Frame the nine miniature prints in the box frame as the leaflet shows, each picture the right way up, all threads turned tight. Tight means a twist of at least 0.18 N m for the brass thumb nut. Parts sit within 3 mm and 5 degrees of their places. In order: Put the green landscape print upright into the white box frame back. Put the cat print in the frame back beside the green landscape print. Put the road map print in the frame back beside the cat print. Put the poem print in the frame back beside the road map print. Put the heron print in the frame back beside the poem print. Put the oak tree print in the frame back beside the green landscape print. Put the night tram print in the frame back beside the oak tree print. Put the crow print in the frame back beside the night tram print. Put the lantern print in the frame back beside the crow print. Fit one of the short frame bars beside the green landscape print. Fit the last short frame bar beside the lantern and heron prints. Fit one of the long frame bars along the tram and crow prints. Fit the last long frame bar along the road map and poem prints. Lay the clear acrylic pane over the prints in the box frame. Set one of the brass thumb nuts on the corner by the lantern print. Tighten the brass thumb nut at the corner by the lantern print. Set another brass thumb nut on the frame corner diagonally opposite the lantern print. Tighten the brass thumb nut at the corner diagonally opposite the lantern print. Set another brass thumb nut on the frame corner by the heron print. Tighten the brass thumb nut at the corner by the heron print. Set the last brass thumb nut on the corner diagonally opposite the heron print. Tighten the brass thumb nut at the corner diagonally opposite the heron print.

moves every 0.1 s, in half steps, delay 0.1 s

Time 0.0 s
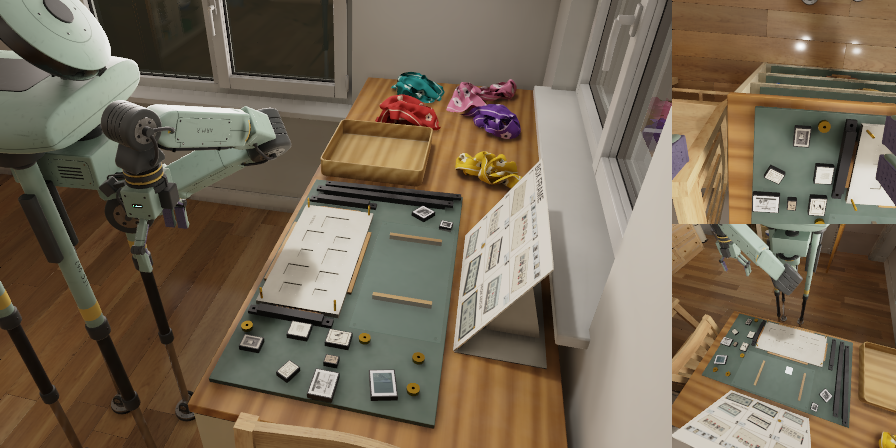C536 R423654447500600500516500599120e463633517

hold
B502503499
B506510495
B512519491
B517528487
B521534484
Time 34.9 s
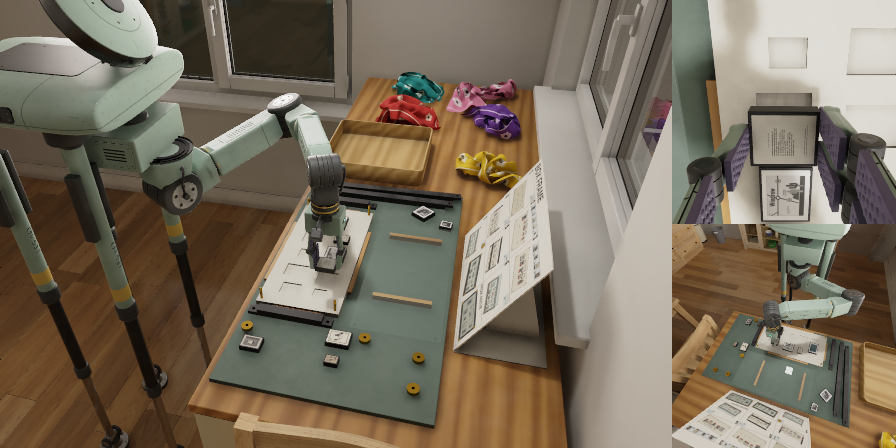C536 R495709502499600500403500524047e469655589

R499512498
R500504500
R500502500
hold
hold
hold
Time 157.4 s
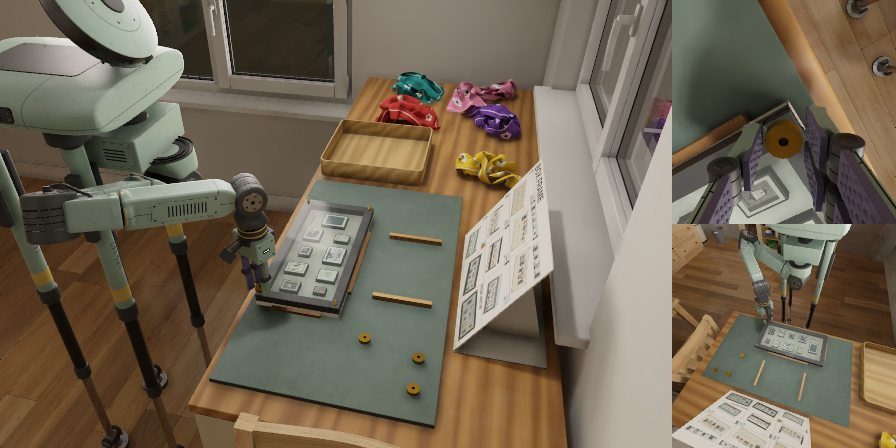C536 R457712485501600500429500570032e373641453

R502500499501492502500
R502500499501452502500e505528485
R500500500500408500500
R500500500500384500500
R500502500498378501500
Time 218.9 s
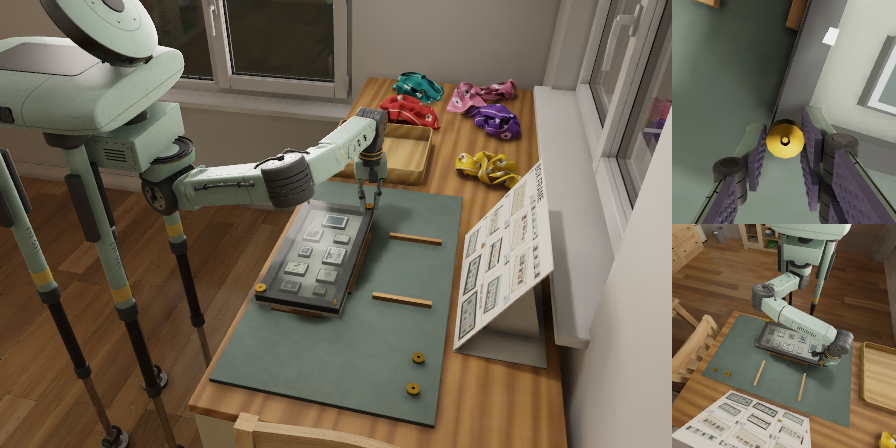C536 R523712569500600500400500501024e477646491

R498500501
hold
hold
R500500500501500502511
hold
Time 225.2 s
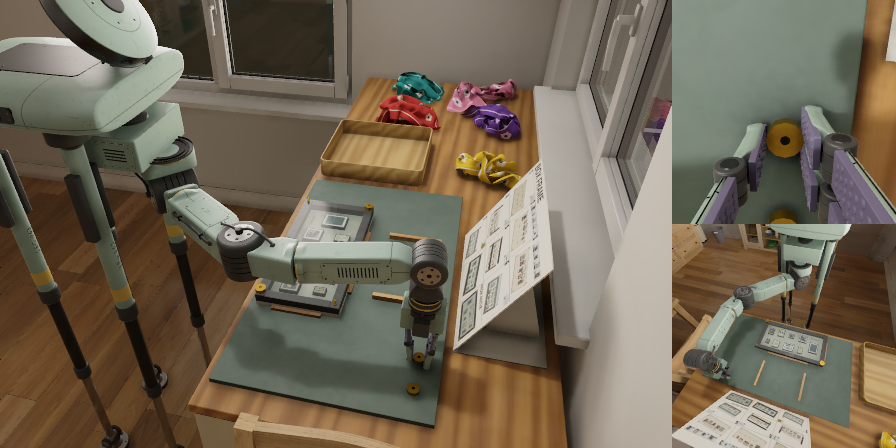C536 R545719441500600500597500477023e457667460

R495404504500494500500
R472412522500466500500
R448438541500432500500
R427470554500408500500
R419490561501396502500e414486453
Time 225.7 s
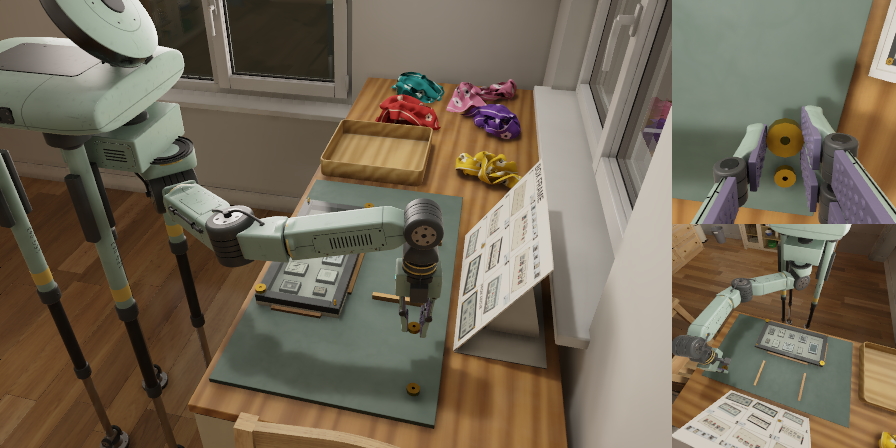C536 R539699445501600499600499501023e452657458

R412502569502388504500e413494458
R410502570502388504500e420484468
R413502566503390503500e423482476
R413500568503388503500e426492479
R416502565503394503500
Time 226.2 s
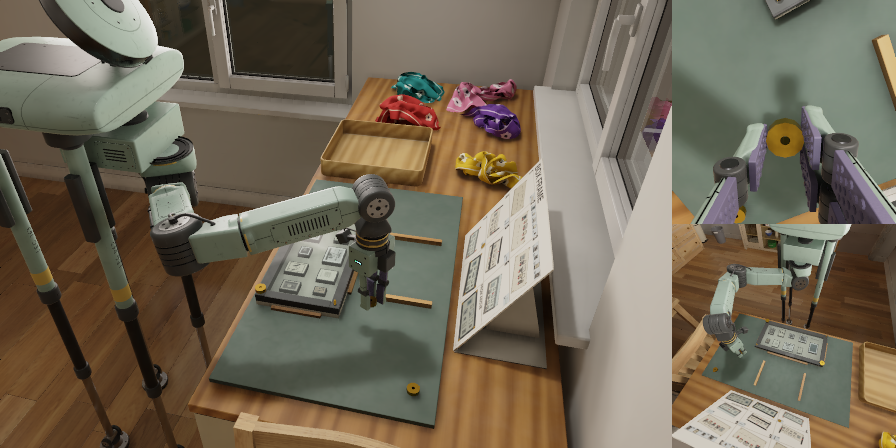C536 R518698461501600499557501582023e430653448

R425504559501402502500
R446508542501430502500
R468510526501458502500
R486510512503480503500
R493508505503490501500
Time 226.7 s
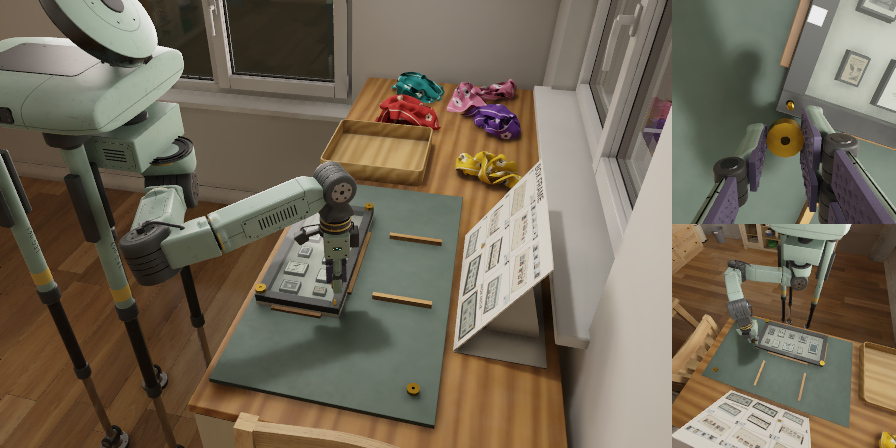C536 R502699474500600499489501599023e418656444

R496504502
R498502501500498500500
hold
hold
hold
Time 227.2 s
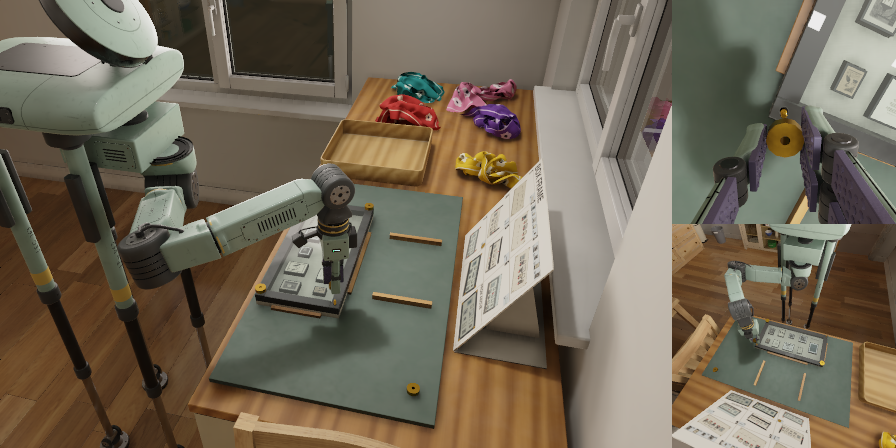C536 R501700474500600500484500599023e418658444

R500514500500496500500
R500528500500492500500
R500538500500488500500
R501536497499490498500
R501528497499494498500
R500520500
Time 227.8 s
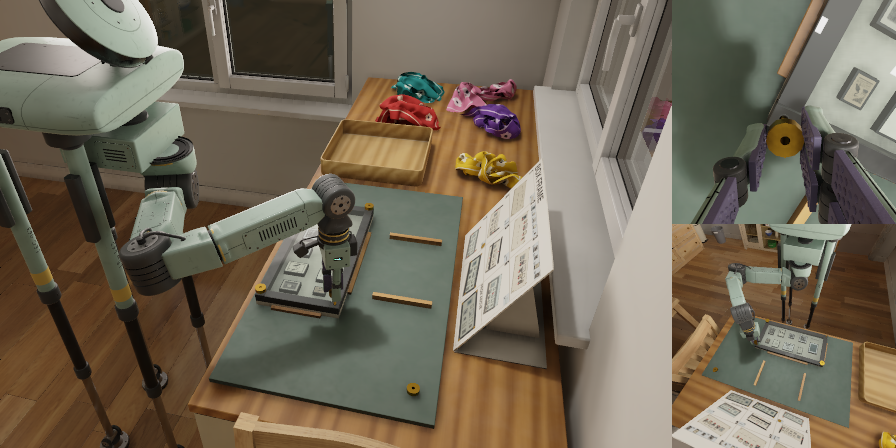C536 R501707474500600500478500597023e417661443

R498516501500498500500
R500514500
hold
R500502500
hold
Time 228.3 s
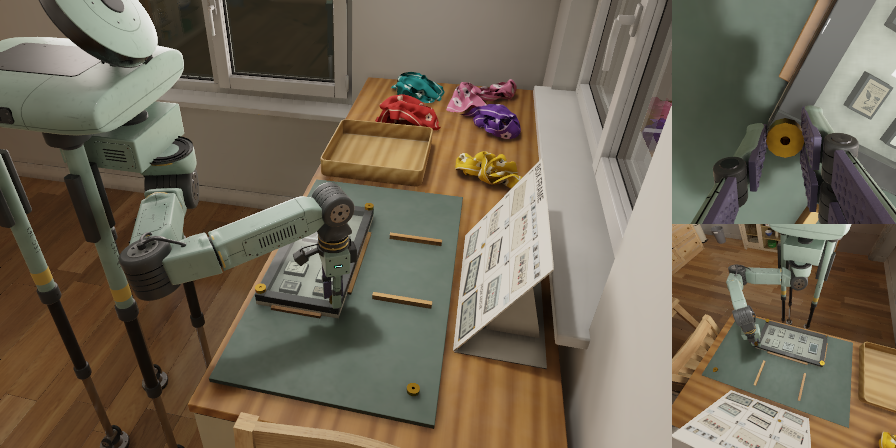C536 R501711474500600500476500597023e417664443

hold
R500502500500548500500
R500502500500596500500
R500502500500620500500
R502502499500620500500
R502502499500622500500
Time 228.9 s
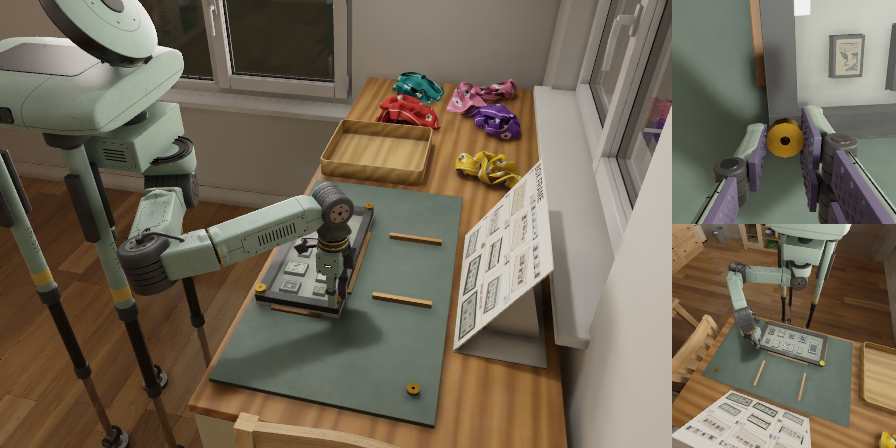C536 R501711474500600500540500592023e416661443

R502502499500620500500
R502502499500620500500
R502502499500620500500
R502502499500620500500
R502502499500620500500
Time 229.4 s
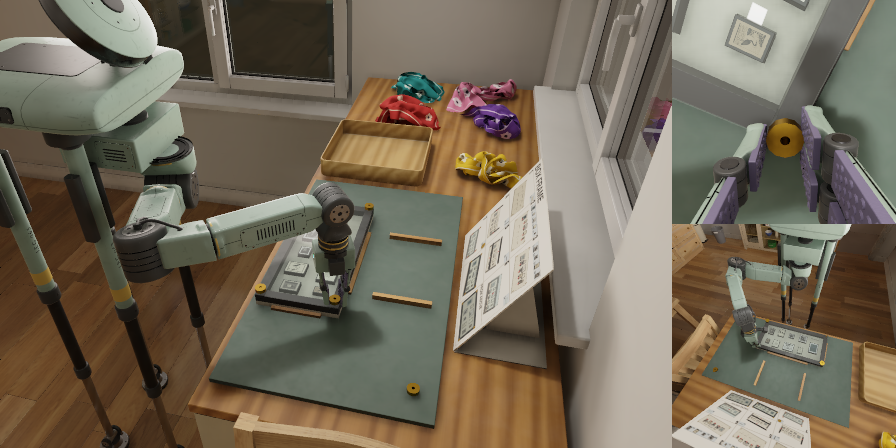C536 R500711474500600500600500509023e416655444

R504502498500622500500
R504502498500622500500
R504502498500622500500
R504502498500622500500e500486504
R504502498498622501500e501494502
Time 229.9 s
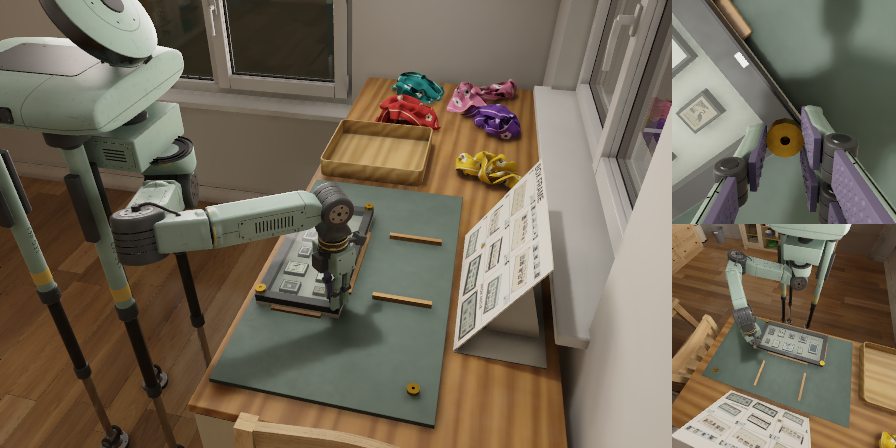C536 R500711475500600501555501416023e415647446

R503502497498620501500e501494502
R501502497499620498500e499506498
R501502497499622498500
R501502497500622500500e501496502
R501502497498622501500e503498501
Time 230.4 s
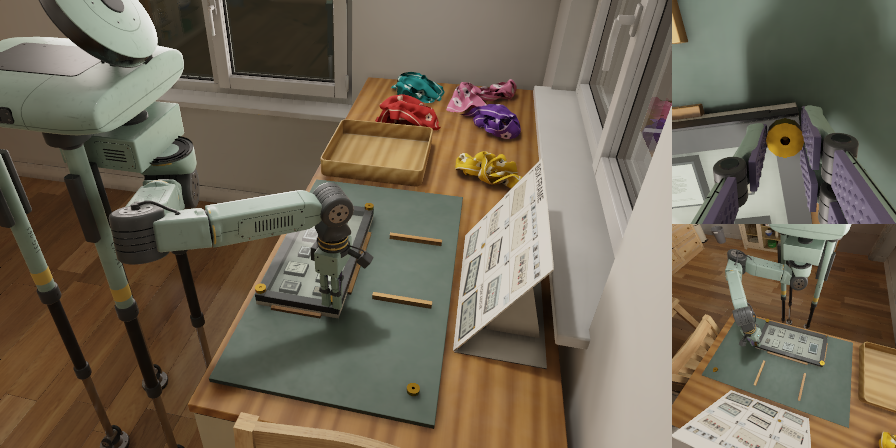C536 R501711475500600500453501412023e414646447

R501502497498622501500
R501502497500624500500e501508497
R501502497500620500500
R501502497500622500500e500500500
R499502498500620500500e499506498
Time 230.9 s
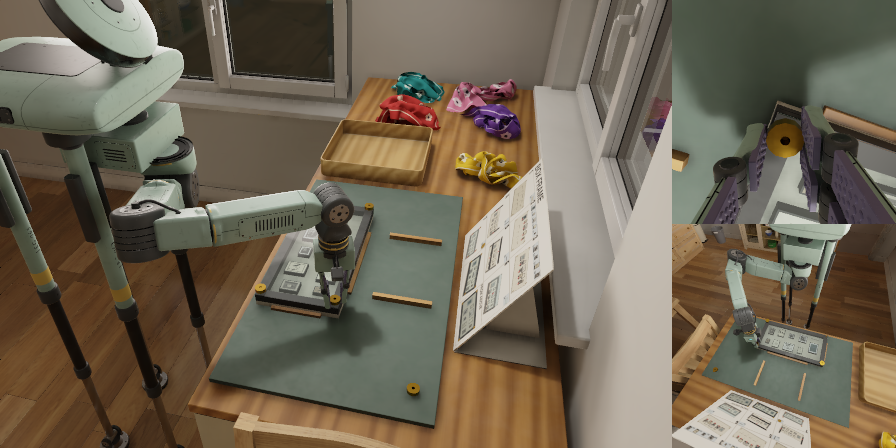C536 R501711474500600500400500500023e415646447

R499502498500618500500
R499502498500600500500e500486504
R500502500500578500510
R500502500501546502509
hold
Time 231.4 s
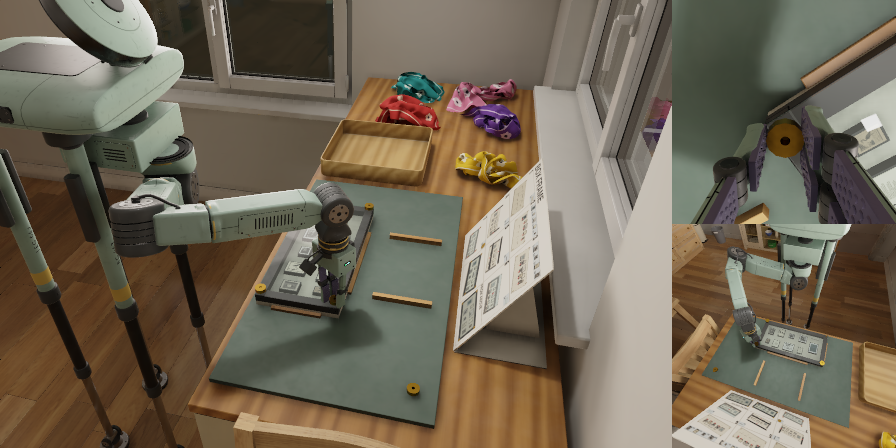C536 R501711474500600500436500577025e415643448

R500500500500502500500
R500498500499492498500
R500498500500452500500
R500500500500408500500
R500502500500384500500
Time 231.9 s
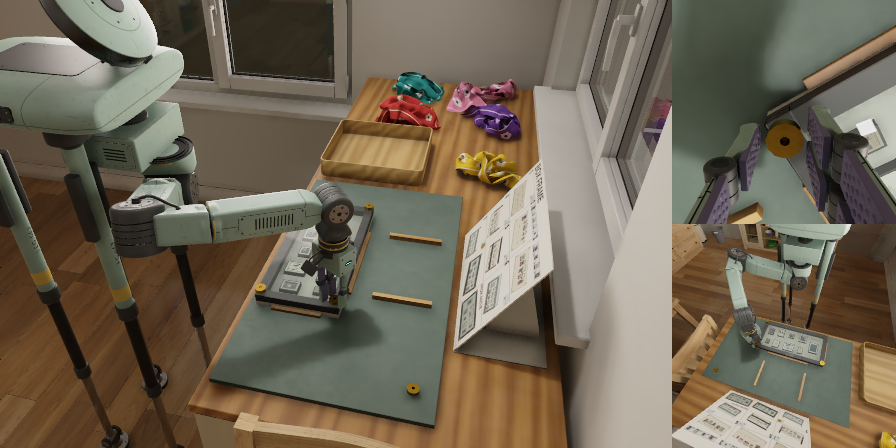C536 R501711474500600500422500563033e415644448

R500502500500380500500
R501500502500380500500e504538490
R500500500500378500500
R500500500500378500500
R500500500500380500500
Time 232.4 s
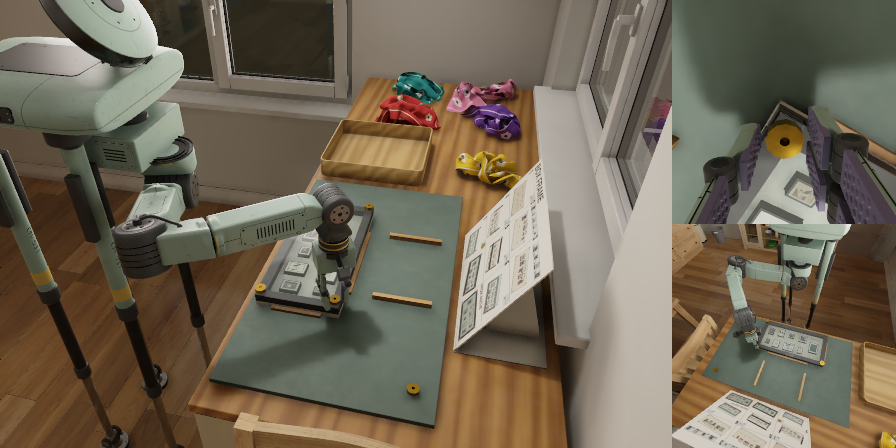C536 R501711474500600500408500461033e415653445

R501500502500380500500
R500500500500378500500
R500500500500378500500
R500500500500378500500
R500500500500378500500
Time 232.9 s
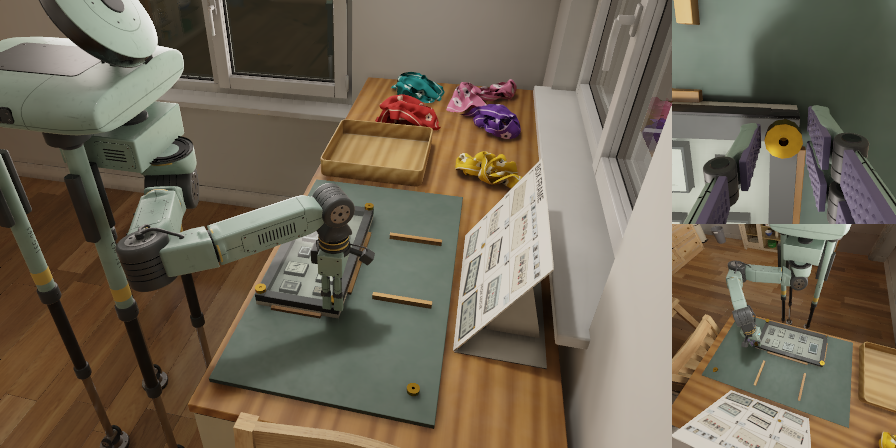C536 R501711474500600500492500400033e416659444

R500502500500380500500
R500500500500380500500e503526497
R500500500500380500500
R500500500500382500500e500500500
R500500500500380500500e496482502
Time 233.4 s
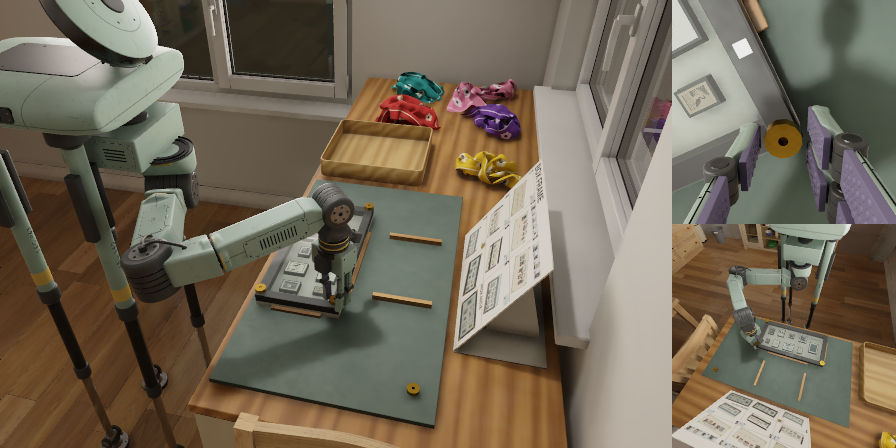C536 R501711474500600500584500446033e417665443

R498500501500380500500
R500500500500380500500
R500502500500378500500
R500500500500378500500e498490501
R500500500500376500500
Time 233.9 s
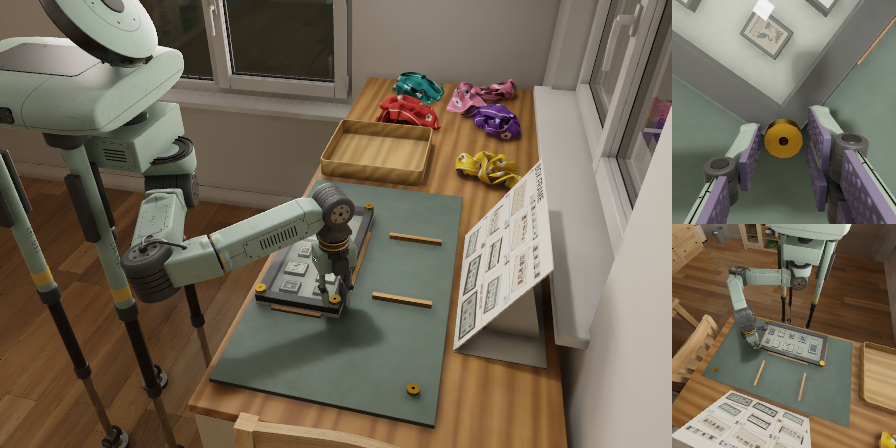C536 R501712474500600500587500549033e417665443

R500498500500384500500
R500502500500400500500
R500500500500420500485
R500500500500454500500
hold
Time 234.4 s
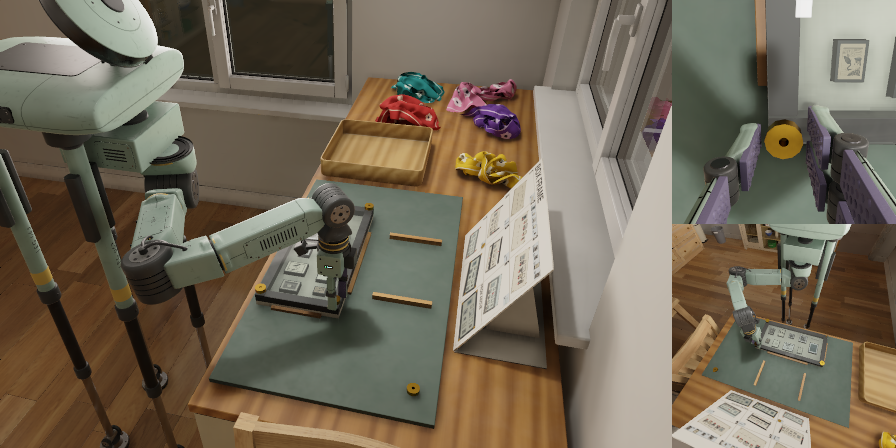C536 R501711474500600500519500598030e417666443

R500500500500498500500
hold
hold
hold
R501500502500500500490
hold
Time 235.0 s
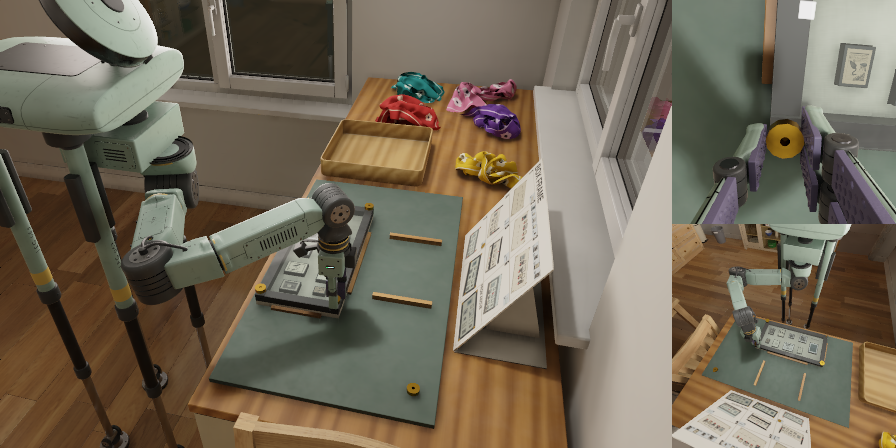C536 R501711474500600500516500599024e418666443

hold
hold
hold
R501500502500548500500
R501500502500596500500
R501500502500620500500
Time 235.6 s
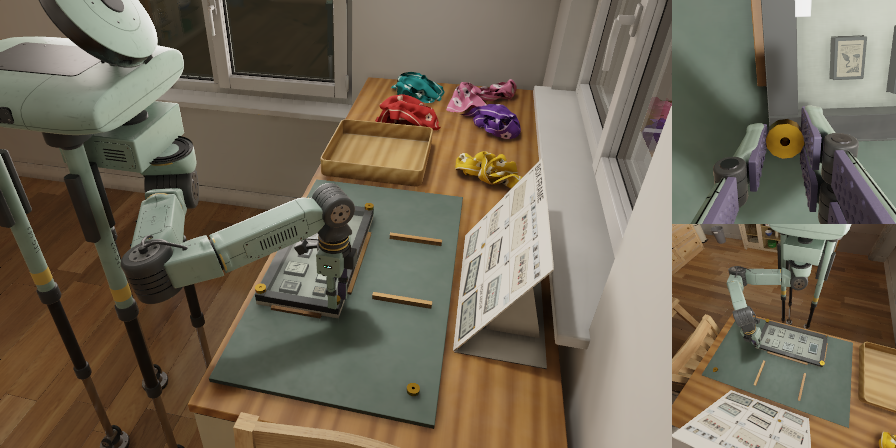C536 R501711474500600500536500593023e418665443

R501500502500624500500
R501500502500624500500
R503500501500622500500
R503500501500622500500
R503500501500624500500
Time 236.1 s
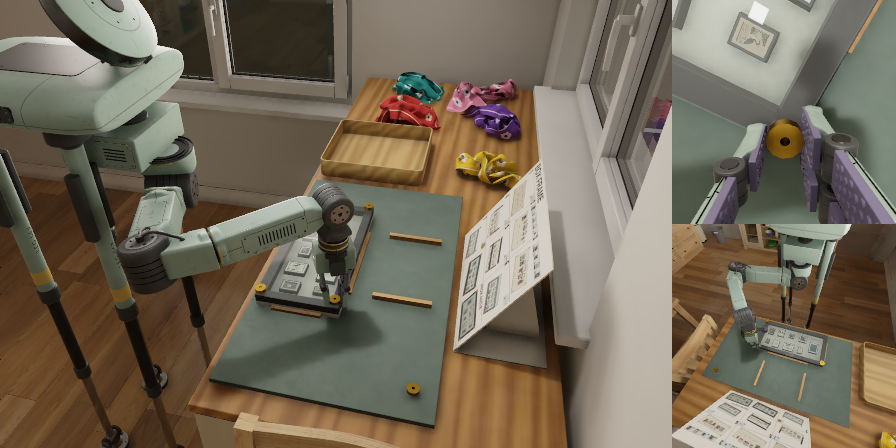C536 R500711474500600500599500511023e416660443

R502500499500622500500
R502500499500622500500
R502500499500620500500
R502500499500624500500
R502500499500622500500
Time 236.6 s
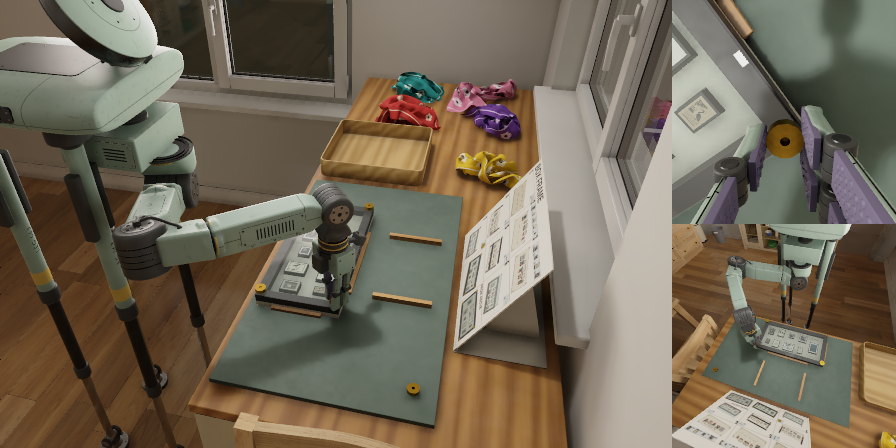C536 R501712475500600500557500418023e415653445

R502500499500624500500
R502500499500624500500
R502500499500624500500e500486504
R499500498500622500500e501496502
R499500498500622500500e501496502
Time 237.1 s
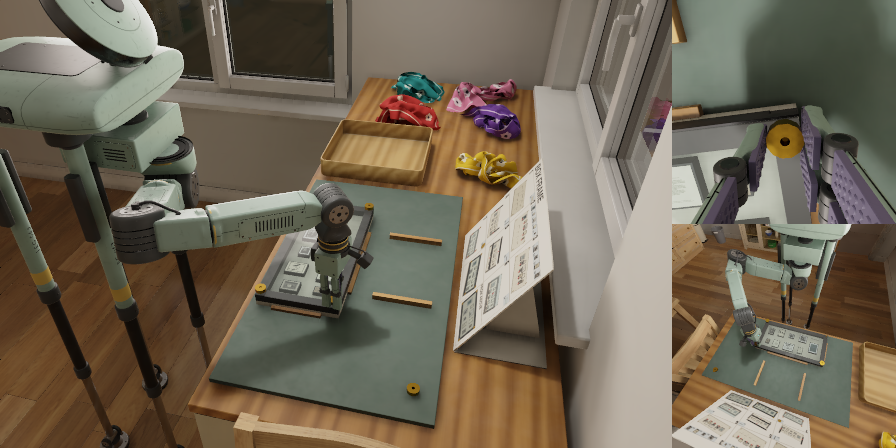C536 R501712475500600500453500412023e415646447

R499500498500620500500e500502500
R500500500500624500500
R500500500500622500500e502504499
R500500500500622500500e501506497
R500500500500622500500
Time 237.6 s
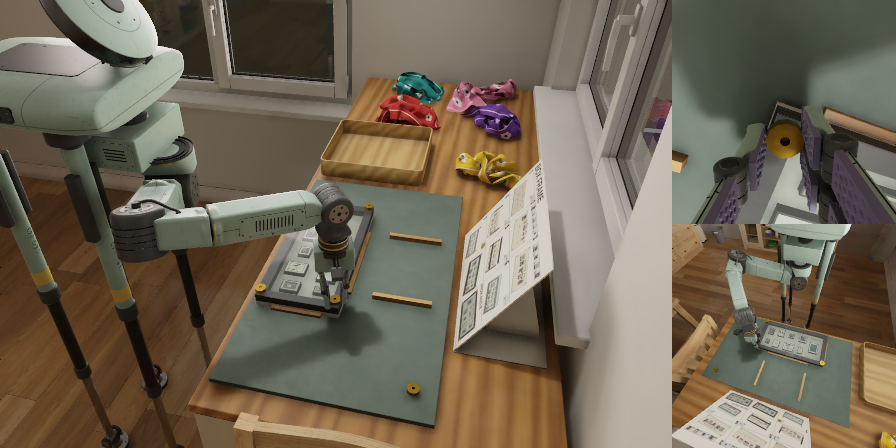C536 R501712474500600500400500499023e415646447

R500500500500618500500
R500500500500602500500
R500500500500578500510
R500500500500546500509
R500500500
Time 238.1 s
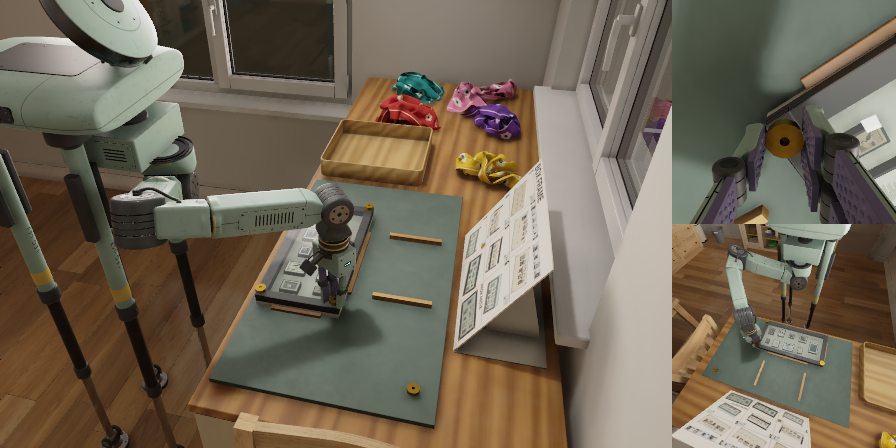C536 R501712474500600499435500576027e415640449

hold
R500500500502492499500
R500500500502452499500
R500500500500406500500e501534487
R500500500498384501500
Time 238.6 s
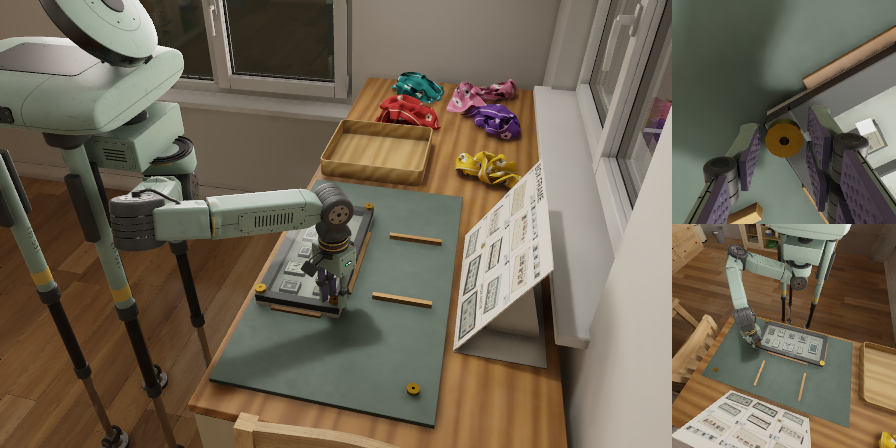C536 R501712474500600500423500563032e414641449

R500500500500378500500
R500500500500380500500
R500500500500380500500
R500502500500378500500
R500502500500378500500
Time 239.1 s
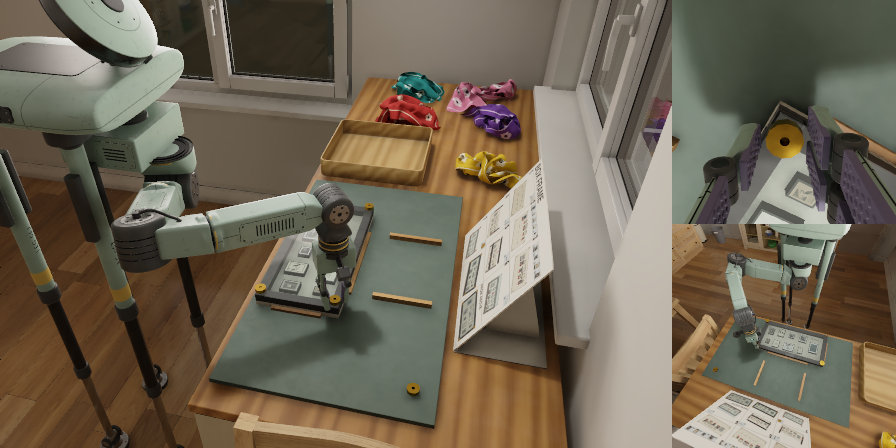C536 R501712474500600500408500461032e415650446

R500500500500380500500e503534492
R500500500500378500500
R500500500500380500500
R500500500500380500500
R500500500500378500500
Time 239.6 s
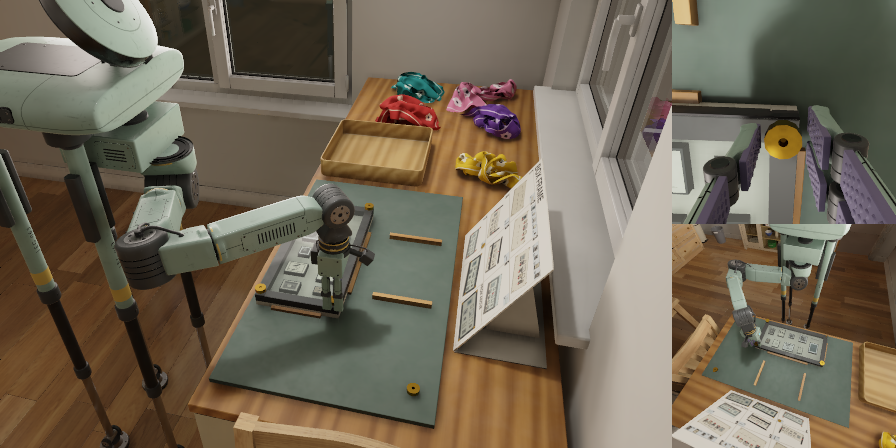C536 R501712474500600500491500400032e416658444

R500500500499378498500
R500500500500380500500
R500500500500378500500
R501500502500380500500
R500502500500378500500
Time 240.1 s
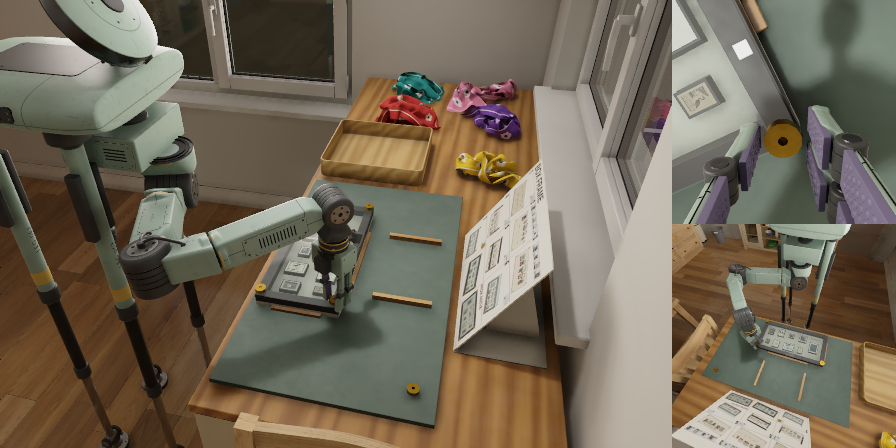C536 R501712474500600500584500446032e417663443

R500500500500380500500e498490501
R500500500500378500500
R500500500500380500500
R500500500500380500500
R500500500500378500500e498492501
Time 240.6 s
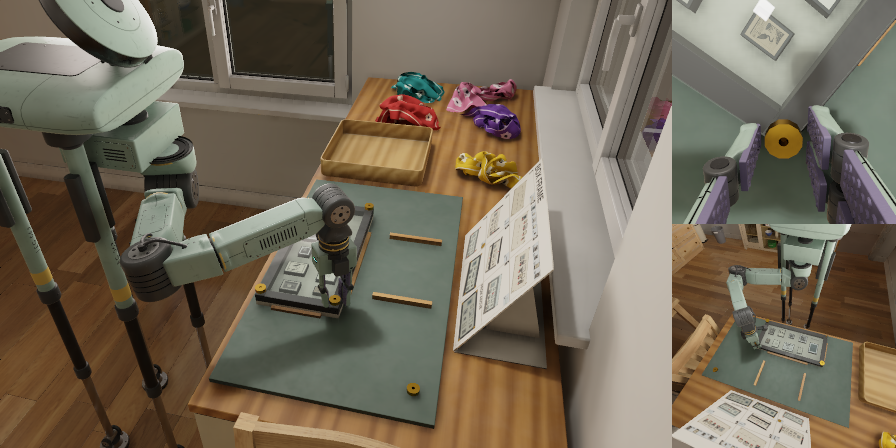C536 R501712474500600500588500548032e417664443

R498500501500382500500e496482502
R500500500500398500500
R500500500500424500485
R500500500500456500500
R500500500
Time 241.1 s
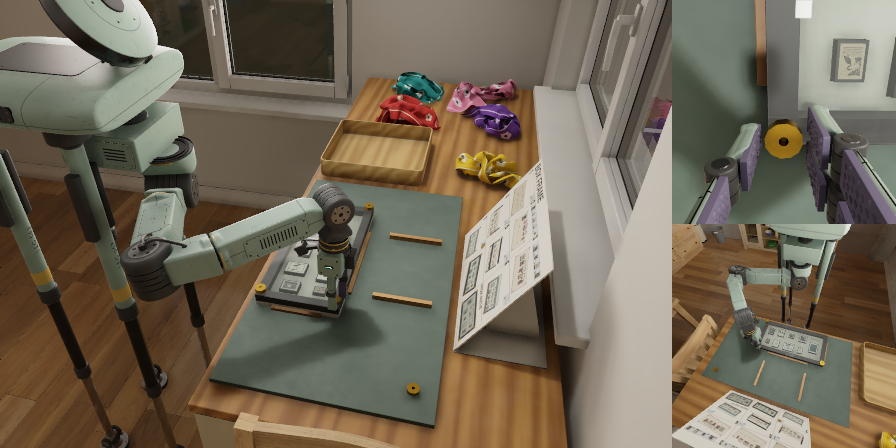C536 R501712474499600500519500598030e417664443

hold
hold
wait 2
R500500500500500500490
hold
hold
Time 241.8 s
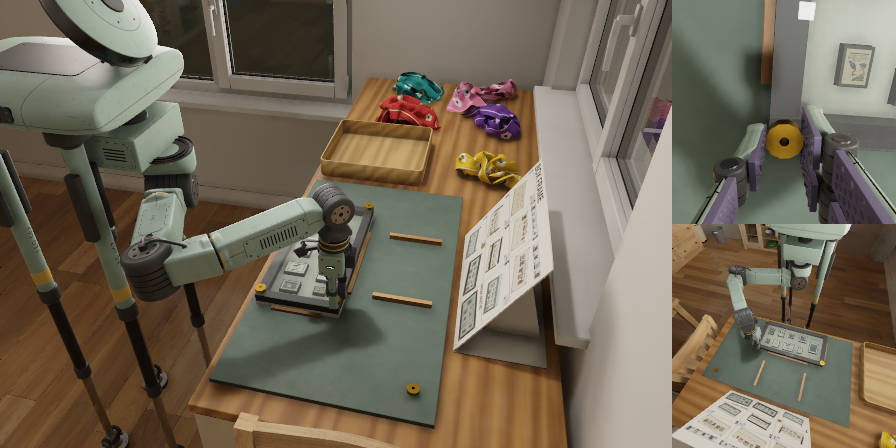C536 R501712474499600500516500599024e417664443

hold
hold
R500500500500548500500
R500500500500596500500
R500500500500622500500
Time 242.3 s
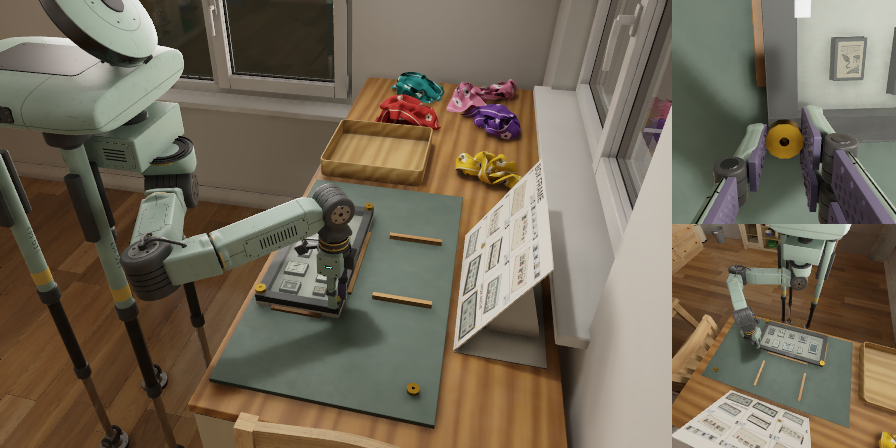C536 R501712474499600500537500593023e417664443

R500500500500620500500
R500500500500620500500
R500500500500620500500
R500500500500620500500
R502500499500622500500
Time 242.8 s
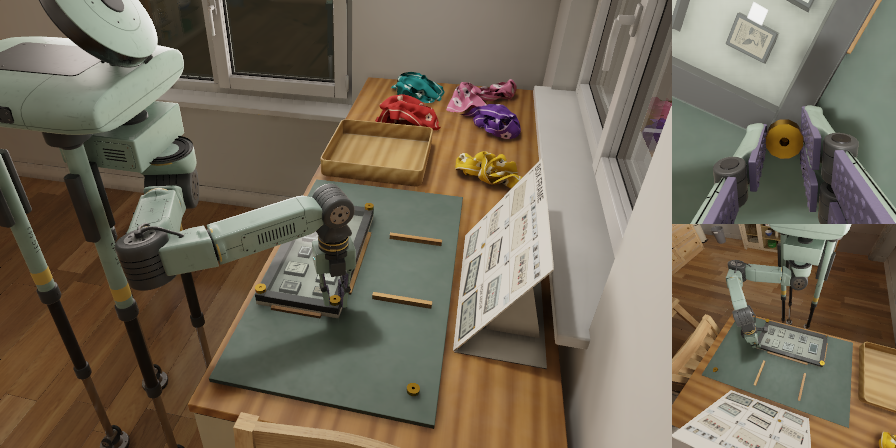C536 R501712474500600501599500512023e416658444

R502500499500624500500
R502500499498620501500
R500500500498622501500
R500500500500620500500
R500500500500620500500
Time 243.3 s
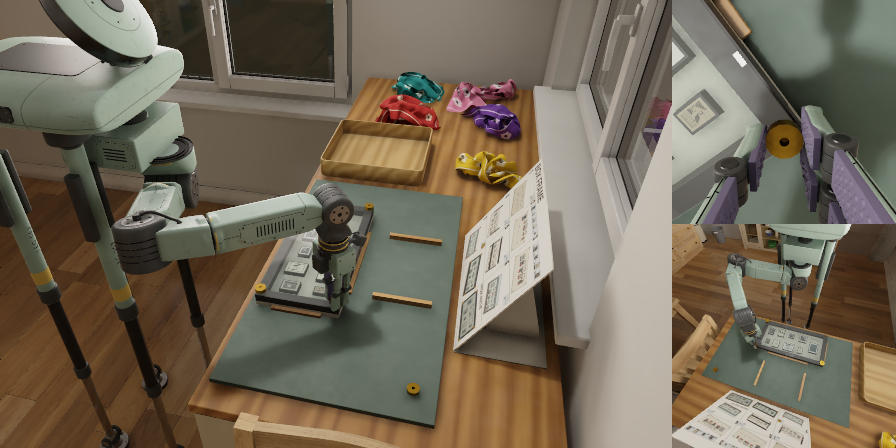C536 R501712475500600500557500417023e415651445

R500500500500622500500
R500500500500622500500e499494503
R500500500500622500500
R500500500500622500500e501508497
R500500500500622500500e501506497
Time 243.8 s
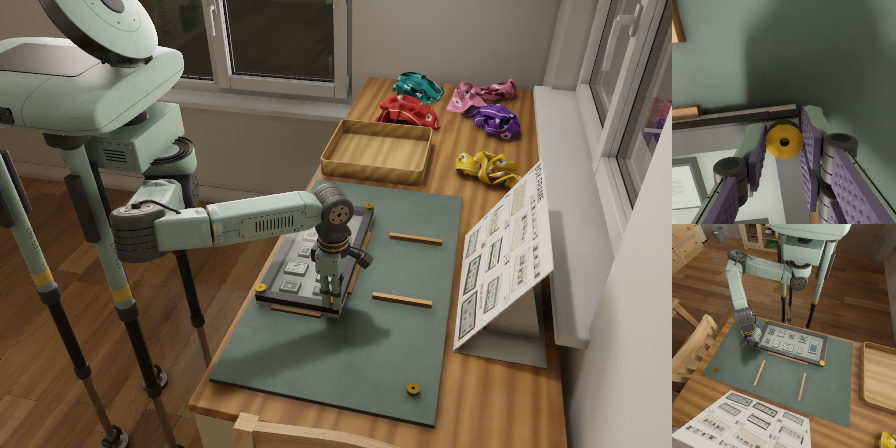C536 R501712474500600500454500411023e415646447

R500500500500624500500
R500500500500624500500e502504499
R500500500500622500500
R500500500500620500500e501496502
R500500500500622500500e500500500
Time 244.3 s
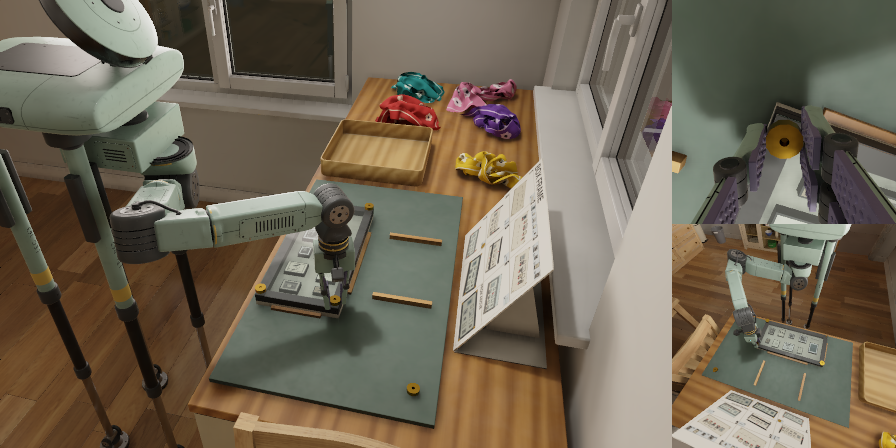C536 R501712474500600500400500499023e415646447

R500500500500620500500e500500500
R500500500500602500500
R500500500500580500510
R500500500500544500509
R500500500500516500500
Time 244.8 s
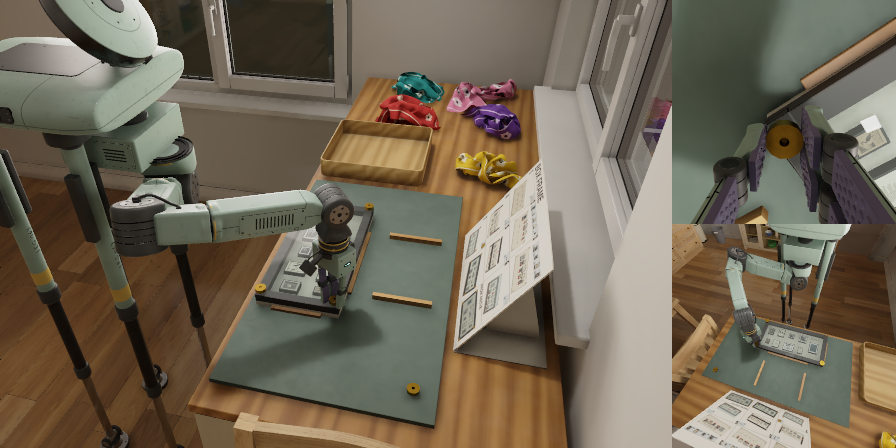C536 R501712474500600500436500576025e415643448

hold
R500500500500492500500
R500500500500452500500
R500500500500408500500
R500500500500384500500
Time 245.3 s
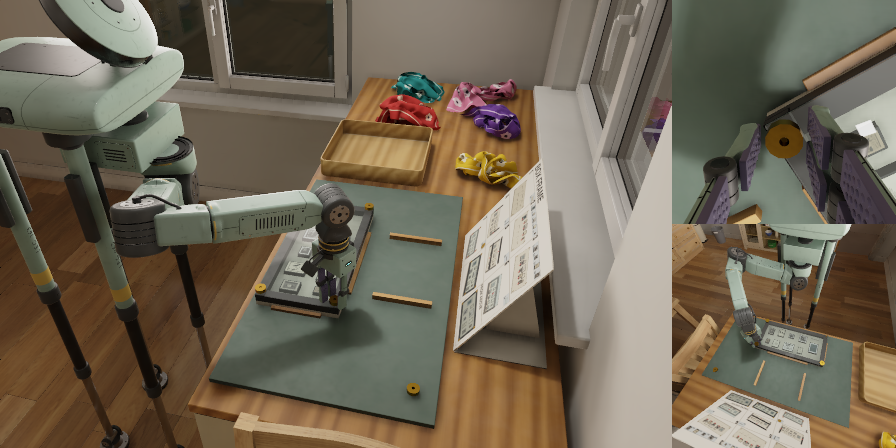C536 R501712474500600500422500563032e415643448

R500500500500380500500e504540488
R500500500500380500500
R500502500500378500500
R500500500500378500500
R500500500500378500500
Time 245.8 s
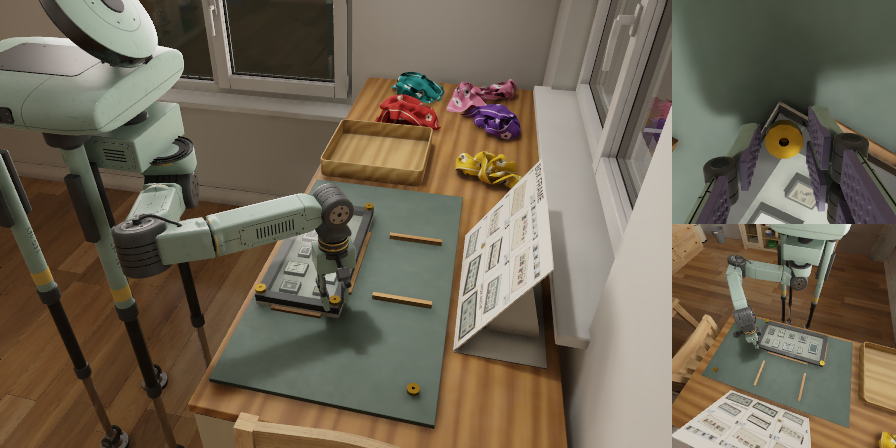C536 R501712474500600500408500461032e415652445

R500500500500380500500
R500502500500378500500
R500500500500378500500
R501500502500378500500
R500500500500378500500
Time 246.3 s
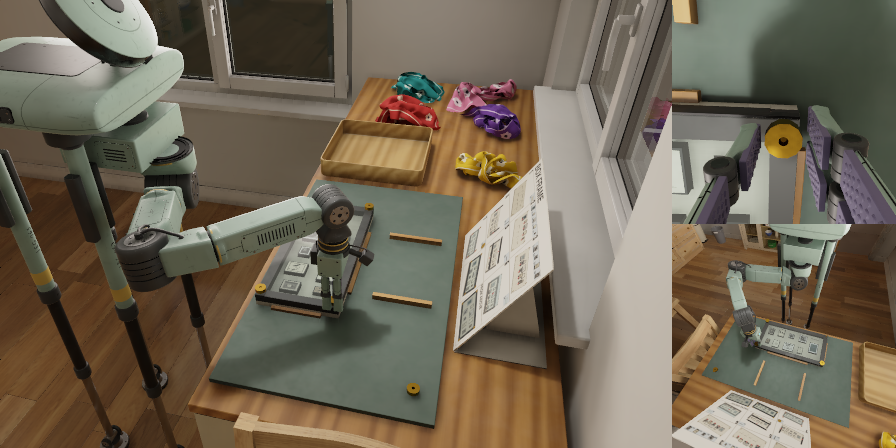C536 R501712474500600500491500400032e416659444

R500502500500378500500e507530497
R500500500500378500500
R501500502500378500500
R500500500500380500500
R500500500500378500500e498488501
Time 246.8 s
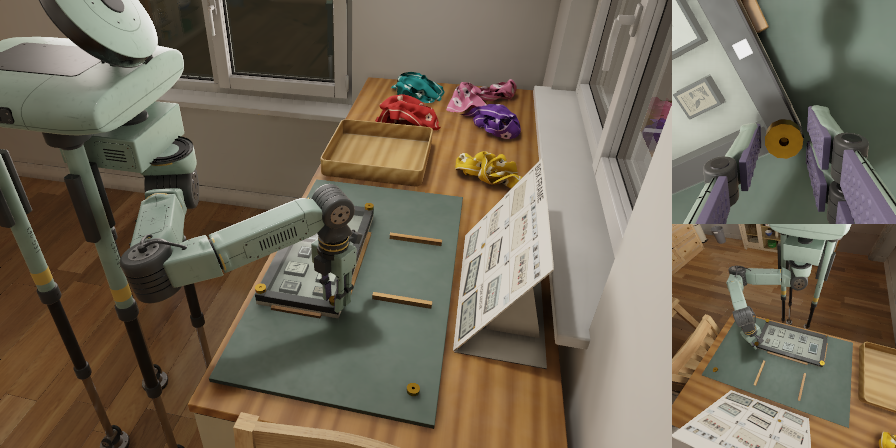C536 R501712475500600500584500445032e417665443

R500500500500378500500
R500498500500378500500
R500502500500380500500
R500502500500378500500e498492501
R500500500500378500500e494476502
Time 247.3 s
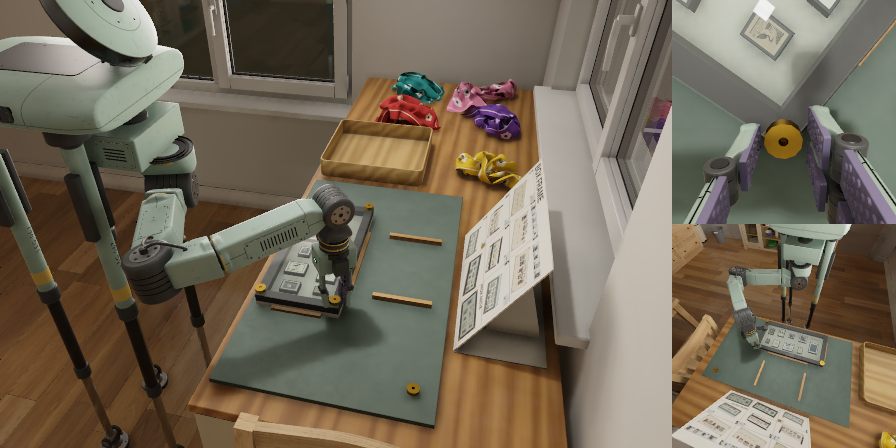C536 R501712475500600500588500548032e418666443

R499498498500382500500
R499500498500398500500
R500500500500424500485
R501500502500456500500
R501500502500484500500
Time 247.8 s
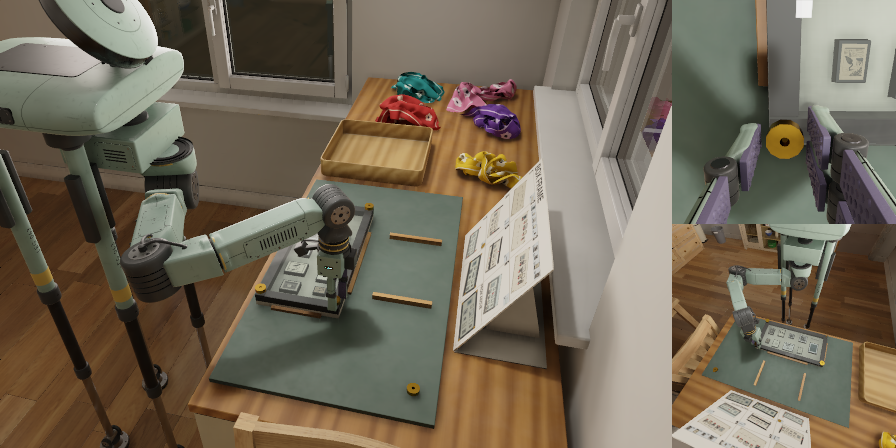C536 R501712474500600500519500598030e417665443

hold
R500500500
hold
hold
R500500500500500500490
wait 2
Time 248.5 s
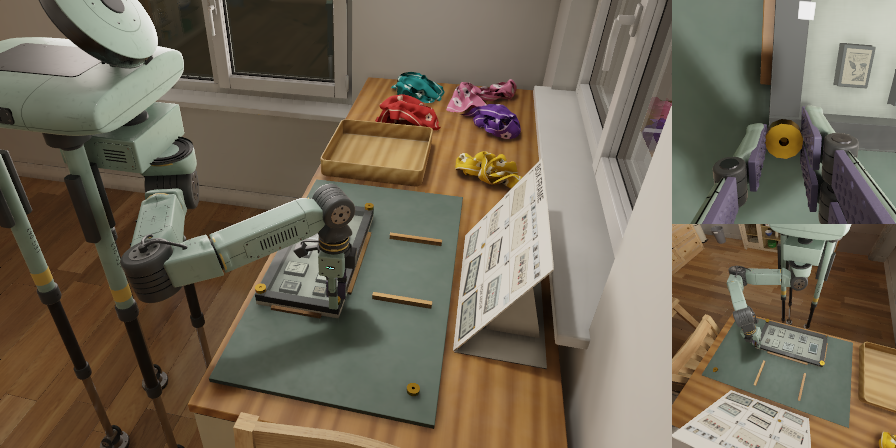C536 R501712474500600500516500599024e417665443

hold
hold
R500500500500548500500
R500500500500596500500
R500500500500620500500
